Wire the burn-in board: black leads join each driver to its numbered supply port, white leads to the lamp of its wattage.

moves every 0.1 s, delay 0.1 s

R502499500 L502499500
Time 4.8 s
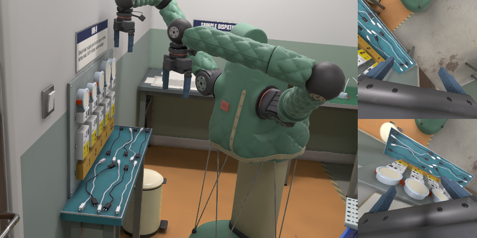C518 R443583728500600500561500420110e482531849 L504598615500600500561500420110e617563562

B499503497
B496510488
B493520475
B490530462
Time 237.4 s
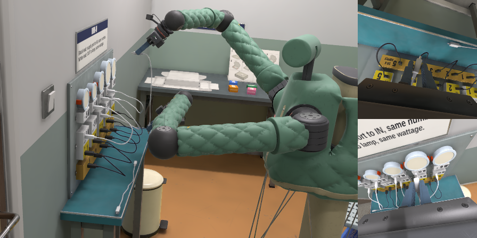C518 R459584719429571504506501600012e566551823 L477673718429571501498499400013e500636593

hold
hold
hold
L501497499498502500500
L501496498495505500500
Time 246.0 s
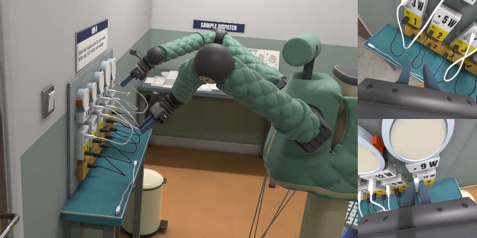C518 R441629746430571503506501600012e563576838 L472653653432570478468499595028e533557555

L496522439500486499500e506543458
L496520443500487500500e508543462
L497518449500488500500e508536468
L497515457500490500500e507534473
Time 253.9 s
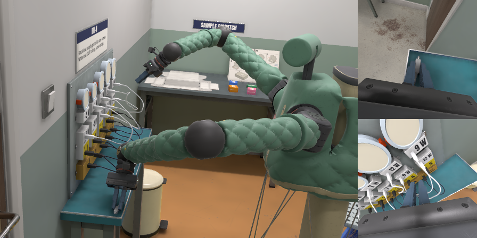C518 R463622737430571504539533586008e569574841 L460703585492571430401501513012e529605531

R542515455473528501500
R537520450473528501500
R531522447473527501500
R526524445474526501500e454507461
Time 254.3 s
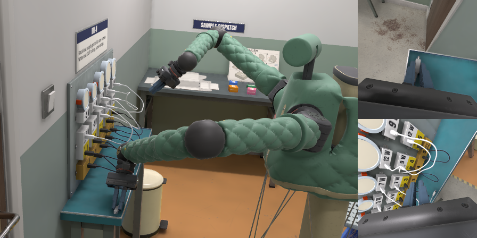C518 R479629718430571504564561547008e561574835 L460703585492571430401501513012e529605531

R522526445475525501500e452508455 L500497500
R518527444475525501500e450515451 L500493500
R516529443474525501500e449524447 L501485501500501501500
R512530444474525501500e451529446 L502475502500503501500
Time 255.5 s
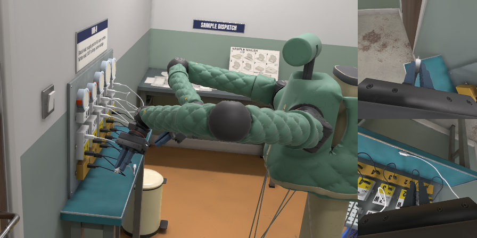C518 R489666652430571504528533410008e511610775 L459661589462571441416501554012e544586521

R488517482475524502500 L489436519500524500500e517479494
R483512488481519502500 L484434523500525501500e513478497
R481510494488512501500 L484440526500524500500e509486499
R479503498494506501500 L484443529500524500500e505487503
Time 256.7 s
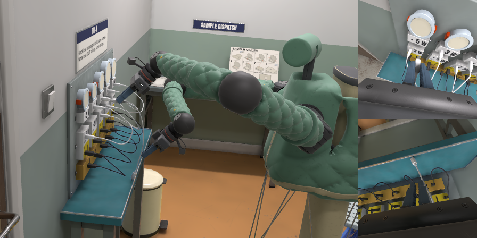C518 R477674645429571504494500400008e508630768 L451614636430571495494501600012e550567526

R503498500 L507472529501509500500e493492512
R503498500 L506464518500506500500e497490510
R503496501 L506459509e501489507
R504491501 L505455505e503488506
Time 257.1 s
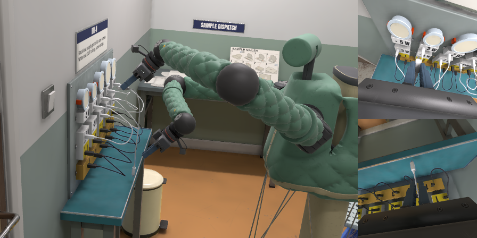C518 R478674645429571504494500400008e508630768 L454602646430571504506500600012e548562531

R505486501 L505459502e503489505
R505482501 L504464501e502491505
R505483500 L503473501e500495504
R505487500 L502482501500500501500e498498503
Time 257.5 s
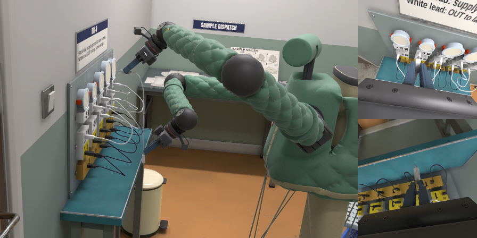C518 R479669645429571504494500400008e508627768 L455587647430571504506500600012e551556532

R503492500 L501490500
R501495501
hold
hold
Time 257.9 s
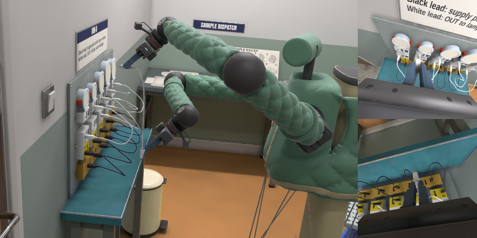C518 R480666645429571504494500400008e508626767 L455584646429571504506500600012e552555533

L502498502
hold
hold
R502498502 L502498502
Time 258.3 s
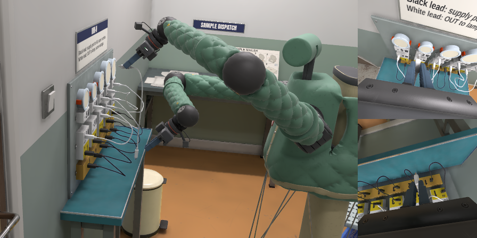C518 R480666645429571504494500400008e508626767 L455584646429571504506500600012e552555533

hold
L502498502
hold
hold
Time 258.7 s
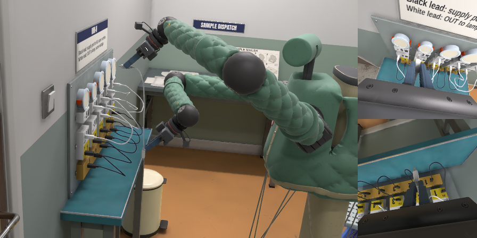C518 R480666645429571504494500400008e508626768 L455584647429571504506500600012e552555533

hold
hold
hold
hold
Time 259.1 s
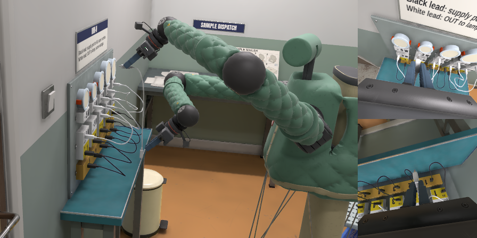C518 R480666645429571504494500400008e508626768 L455584647429571504506500600012e552555533

hold
hold
hold
hold
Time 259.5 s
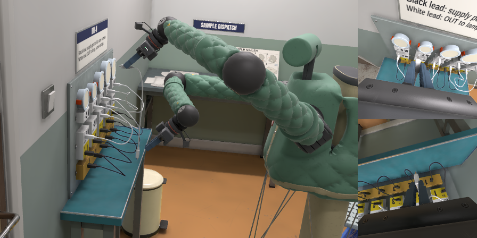C518 R480666645429571504494500400008e508626768 L455584647429571504506500600012e552555533

hold
hold
hold
R501500501500500500529
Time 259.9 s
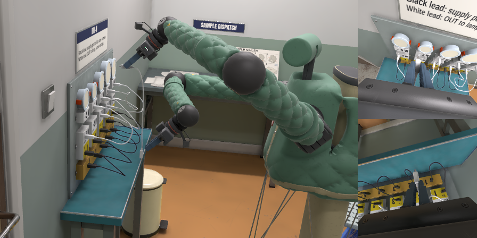C518 R480666645429571504494500400008e508626768 L455584647429571504506500600012e552555533

R500501501
R499504501500499500500
R498506502
R498507502500499500500
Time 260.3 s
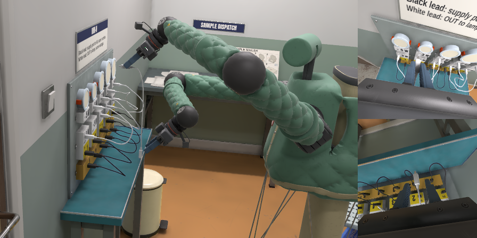C518 R480668645429571504495500400037e508626768 L455584647429571504506500600012e552555533

R498506502500499500500
R496507501
R493506501500499500500
R489505501
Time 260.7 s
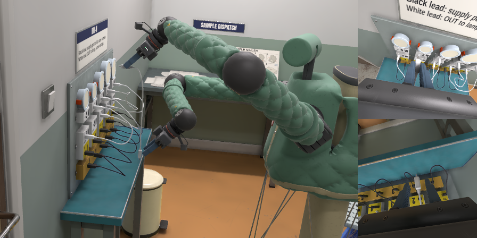C518 R478671646430571503496500400037e508628769 L455584647429571504506500600012e552555533

R487503502
R490502502
R494501501
hold
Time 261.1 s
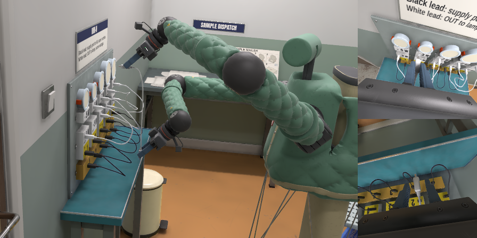C518 R473673646430571503496500400037e509630770 L455584647429571504506500600012e552555533

hold
R501498501
hold
hold
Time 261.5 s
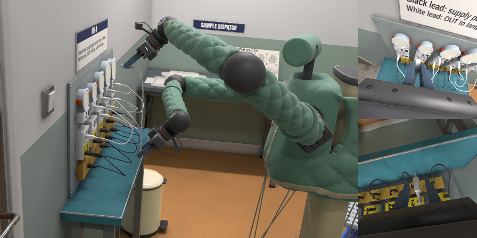C518 R472673646430571503496500400037e509630770 L455584647429571504506500600012e552555533

R501498501500500500463
hold
hold
hold
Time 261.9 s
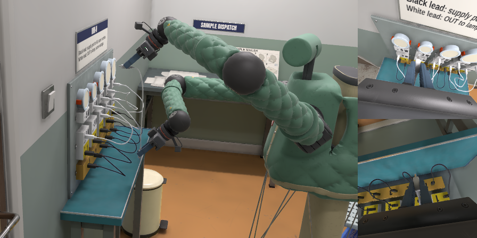C518 R472673646430571503496500400012e509630770 L455584647429571504506500600012e552555533

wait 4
R500497501502498500500e500497498
R500496501506495500500e499490498 Le496503502
R500493501511489501500e499481499 L502499499
R501492502516484500500 L502502496
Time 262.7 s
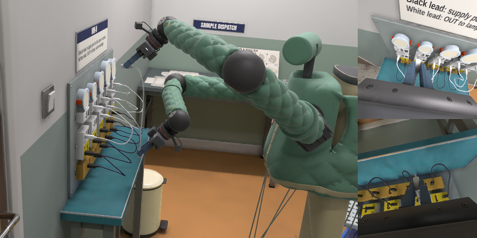C518 R472672646429571503499504400012e509627770 L455583647429571504506500600012e552554533

R498484503522478500500 L501501491
R498484504527473499500 L501505486
R497481504530470500500e504454498 L500508479
R496481504531470500500 L500509474
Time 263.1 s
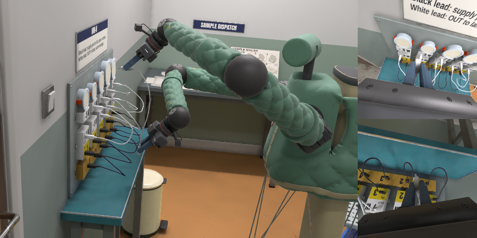C518 R471668647429570503528532410012e509614770 L455585643429571504506500600012e553557530

R494480504531470500500 L500511470e508517481
R492480504531471499500 L500511470
R491480504531471499500 L500513472
R490481504531470499500 L499516474
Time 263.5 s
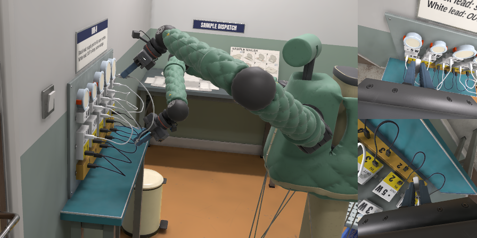C518 R468661648428569503559564451012e512594769 L455590631429571504506500600012e558563521

R489481505531470500500e510464494 L499518476
R487481505531471500500e510465493 L499521479
R486483504531471500500e510468491 L499524481
R485485504531471499500e509473490 L498526483
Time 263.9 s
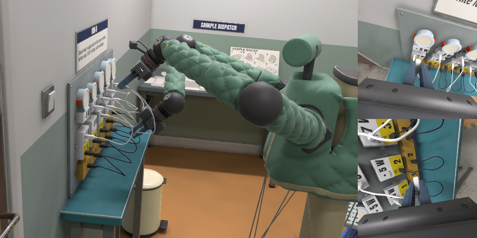C518 R463654650427569503569572510012e516578768 L454599620429571504506500600012e562571514

R483487504532470499500e509474489 L498528485
R482489504532470499500 L498529486
R481492503532470500500 L498528487e501515493
R480494503531471500500 L498526487
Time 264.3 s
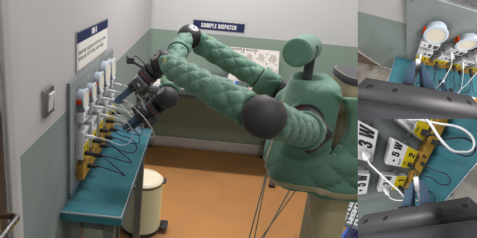C518 R456649651427568504553553566012e521565764 L452610613429571504506500600012e564578509

R478496503530472500500 L499522490
R476499504528474499500 L499518492
R476501503523479500500e499497483 L500511495
R476503503517485500500e496502484 L500506497
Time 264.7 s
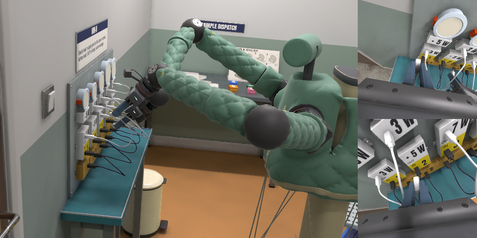C518 R447648652427568504521518596012e524558760 L451620609429571504506500600012e566583506

R478502502510491500500e494507487
R482502502505495500500e493510491
R489502502
R493500502
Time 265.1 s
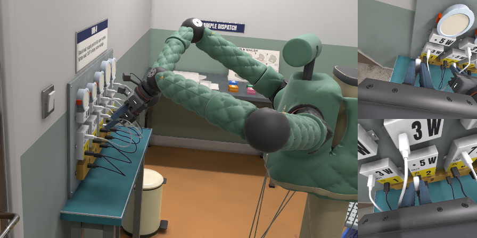C518 R437650653426567504506501600012e523558756 L451622607429571504506500600012e566584505

R497499501 L502498501
hold
hold
hold
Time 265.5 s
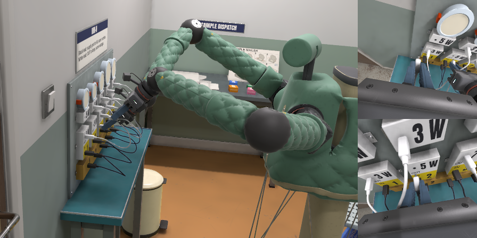C518 R435650653426567504506500600012e523559756 L451622607429571504506500600012e567584505

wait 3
L500499501
hold
L501498501
hold
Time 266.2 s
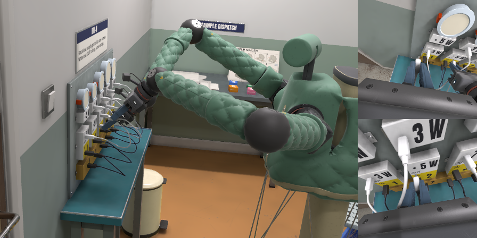C518 R435650653426567504506500600012e523559756 L450623607429571504506500600012e566584505

hold
R499498501
R495498501
R491498501
R490498502
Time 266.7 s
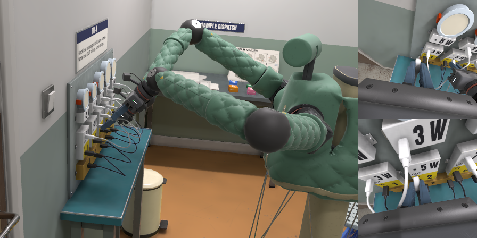C518 R434650653426567504506500600012e522559756 L451622607429571504506500600012e566584505

R490498502
R490498502
R489498502
R486499502
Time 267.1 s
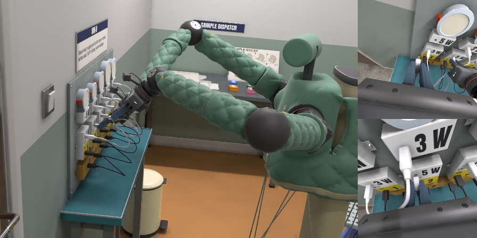C518 R430650653426567504506500600012e522561755 L451622607429571504506500600012e566584505

R488500501
R488500501
R491500501
R494500501e497505496
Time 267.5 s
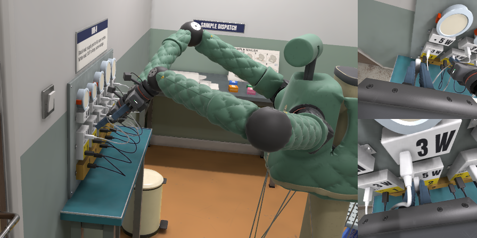C518 R429650653427568505506500600012e521562755 L451622608429571504506500600012e566584505

R498500501e498503496
R501500501
R502500501
hold
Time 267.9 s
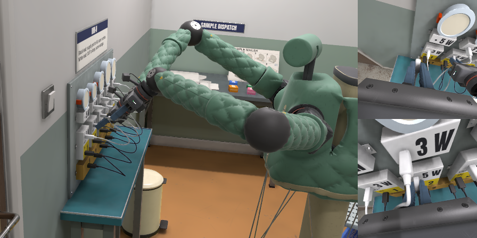C518 R429650653426567504506500600012e521561755 L450623607429571504506500600012e566584505

hold
hold
R502499501499500499516
hold
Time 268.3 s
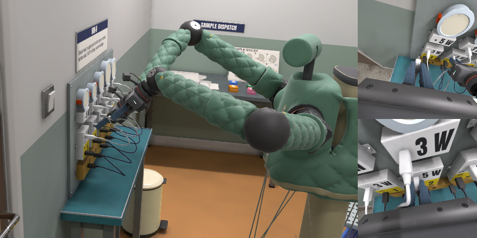C518 R429650653426567504506500600012e521561755 L450622607429571504506500600012e566584505

hold
R501498501
hold
hold
hold
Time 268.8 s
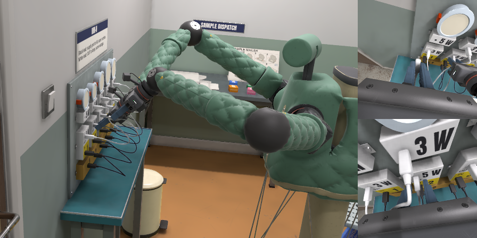C518 R429650653426567504506501600028e521561755 L451622607429571504506500600012e566584505

hold
R502498501
R504496501
R508493501 L501499502
R515489501 L500499506
R523485502 L498500511
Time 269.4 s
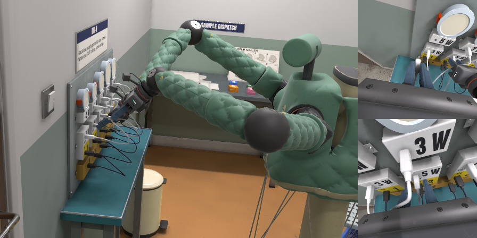C518 R431649653426567504506501600028e522560756 L450623608429571504506500600012e566584505

R532482504e508487504 L494502517
R541481506e511483506 L490504521
R551480507e513481509 L485505524501500500500
R556482510e514482512 L481506523
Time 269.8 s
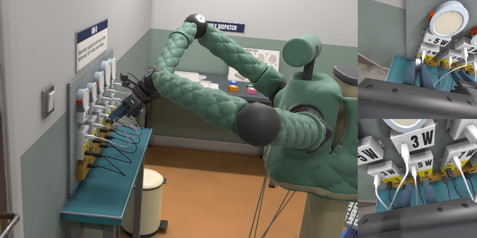C518 R444642654426567504506501600028e527553759 L447624614429571504506500600012e561582509

R557485513e515483514 L478506518
R552488519 L478505511
R545491526501502499500 L481505507e483500513
R536495535501503499500 L485503505
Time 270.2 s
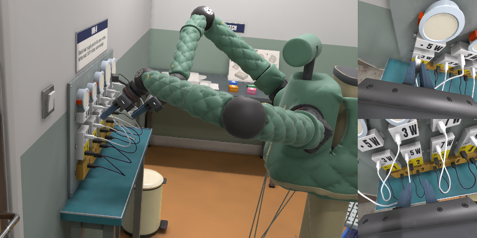C518 R466637660426567504506501600028e535544767 L438628621430571504506499600012e553581516

R525499545500503499500 L490500503
R515503553500504499500e513504542 L495500502
R508505561500505498500e515507545 L498499502
R505506562500505498500e516510546
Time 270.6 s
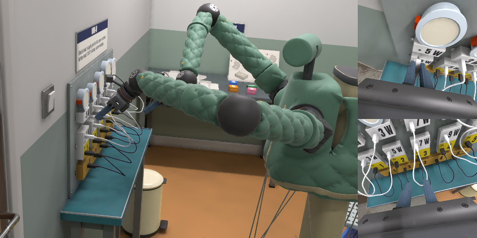C518 R475637679427568507511501599028e542541782 L434629622429571505506499600012e549580519

R504507565500505498500e517513550
R503507563500505498500e519514548
R503506560500505499500e519514544
R503506556500505499500e518520544
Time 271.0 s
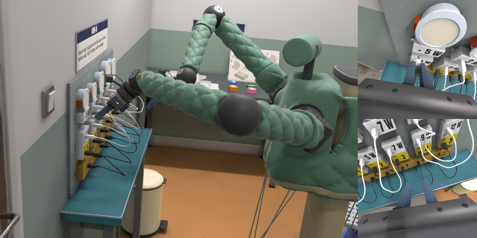C518 R477640704429570512517501598028e551545802 L434629622429571505506499600012e550580519

R503505547500504499500e511531544
R502505537500503499500e507531536
R501503526500502499500e504520522
R501500514e502509509
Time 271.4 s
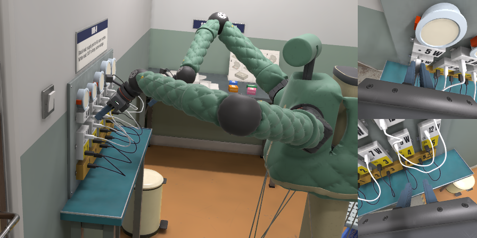C518 R478643722431571515522501598028e559554820 L434629622429571505506499600012e550581519

R502499505501501500500e497505501
Re495504498
hold
hold
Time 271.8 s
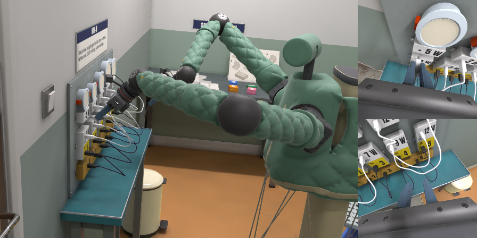C518 R478643724431571516523500597028e560556823 L434629622429571505506499600012e550581519

L498499501
L495499501
L492499501
L490498502
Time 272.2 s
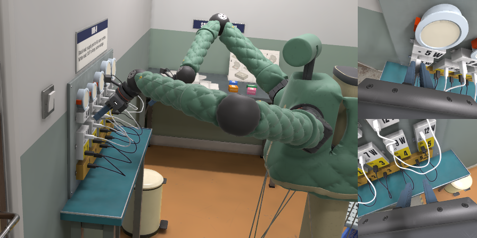C518 R478643724431571517523500597028e560556823 L432629622430571505506499600012e549581519

L489498502500501501500
R501498501 L489498501
L490498501
L489498502
